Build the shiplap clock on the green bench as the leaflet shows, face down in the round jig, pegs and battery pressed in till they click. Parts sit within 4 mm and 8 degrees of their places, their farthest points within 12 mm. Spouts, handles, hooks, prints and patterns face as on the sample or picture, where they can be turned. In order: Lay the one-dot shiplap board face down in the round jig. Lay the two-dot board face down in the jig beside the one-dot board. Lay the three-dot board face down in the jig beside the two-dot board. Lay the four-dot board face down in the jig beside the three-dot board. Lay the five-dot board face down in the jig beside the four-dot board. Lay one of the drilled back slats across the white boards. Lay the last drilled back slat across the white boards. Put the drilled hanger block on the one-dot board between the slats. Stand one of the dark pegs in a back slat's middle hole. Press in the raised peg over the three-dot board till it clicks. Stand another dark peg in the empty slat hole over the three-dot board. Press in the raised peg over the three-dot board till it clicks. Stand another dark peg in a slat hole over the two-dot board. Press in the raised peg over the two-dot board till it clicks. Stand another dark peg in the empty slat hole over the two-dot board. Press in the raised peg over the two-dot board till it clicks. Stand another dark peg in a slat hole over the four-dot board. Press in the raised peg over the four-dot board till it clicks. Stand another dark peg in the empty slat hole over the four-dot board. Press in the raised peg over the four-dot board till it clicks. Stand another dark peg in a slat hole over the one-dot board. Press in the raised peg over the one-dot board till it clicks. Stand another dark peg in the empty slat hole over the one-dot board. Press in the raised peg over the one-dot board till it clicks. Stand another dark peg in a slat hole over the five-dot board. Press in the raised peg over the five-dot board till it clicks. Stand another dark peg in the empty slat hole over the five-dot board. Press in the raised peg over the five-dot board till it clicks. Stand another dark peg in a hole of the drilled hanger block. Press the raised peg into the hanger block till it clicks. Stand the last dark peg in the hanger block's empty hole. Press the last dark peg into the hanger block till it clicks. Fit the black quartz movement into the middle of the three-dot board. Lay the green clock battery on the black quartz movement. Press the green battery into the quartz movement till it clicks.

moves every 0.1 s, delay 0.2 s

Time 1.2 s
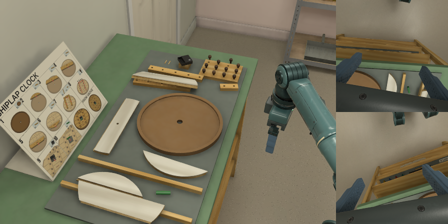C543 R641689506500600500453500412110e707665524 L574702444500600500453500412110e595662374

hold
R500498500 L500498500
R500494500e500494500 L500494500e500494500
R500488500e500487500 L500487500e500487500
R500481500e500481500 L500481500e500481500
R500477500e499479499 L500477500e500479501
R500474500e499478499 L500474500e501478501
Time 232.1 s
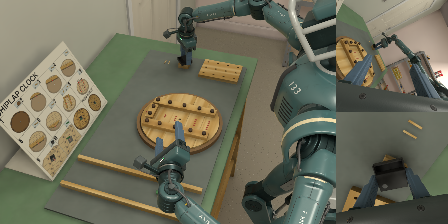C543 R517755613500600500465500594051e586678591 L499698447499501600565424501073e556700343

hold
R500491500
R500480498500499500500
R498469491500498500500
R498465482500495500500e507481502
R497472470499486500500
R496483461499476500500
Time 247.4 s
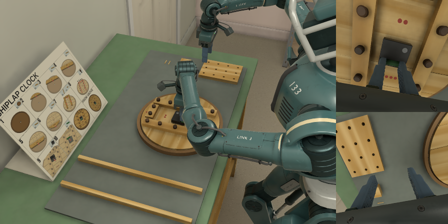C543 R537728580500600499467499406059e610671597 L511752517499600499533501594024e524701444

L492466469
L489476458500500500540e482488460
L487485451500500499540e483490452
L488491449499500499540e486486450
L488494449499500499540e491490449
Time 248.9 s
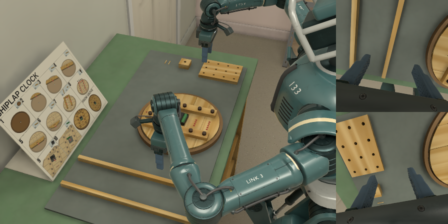C543 R537727580500600499467499406059e610671597 L494730447500600500533500594080e518689380

L488495453
L490496461499500500500
L493497471
L496498485
hold
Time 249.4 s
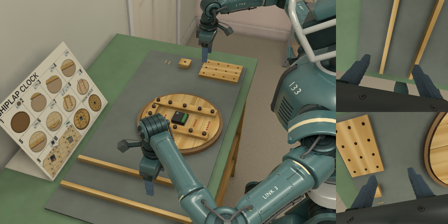C543 R537727580500600499467499406059e610671597 L489727424500600500533500594080e528687363

L499500500
hold
hold
hold
hold
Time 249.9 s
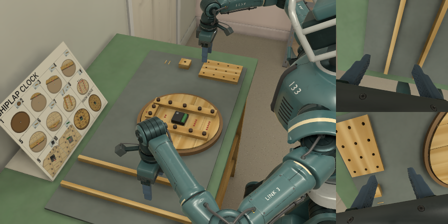C543 R537727580500600499467499406059e610671597 L488727421500600499533501594080e529686361

hold
hold
hold
hold
hold
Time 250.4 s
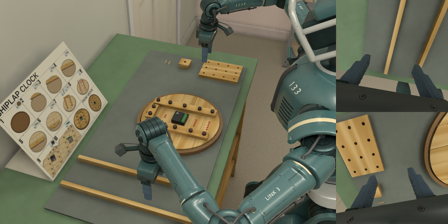C543 R537727580500600499467499406059e610671597 L488727421500600499533501594080e529686361

done
